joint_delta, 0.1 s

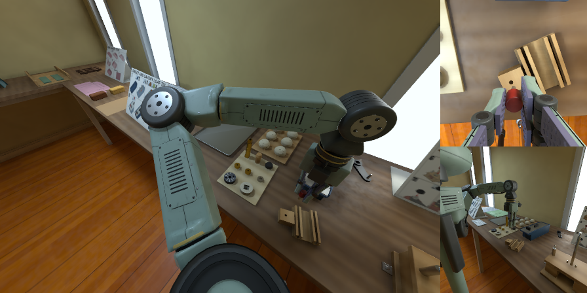R joints -35 111 67 128 59 94 -64, 490 -194 156, 0 0 -100, -56 -83 1, 15. Torso joints 618. Base. Camera 238 12 534, 73 10 -68, 14 -99 0

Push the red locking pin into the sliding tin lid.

R566514541408520509530485 B500500500
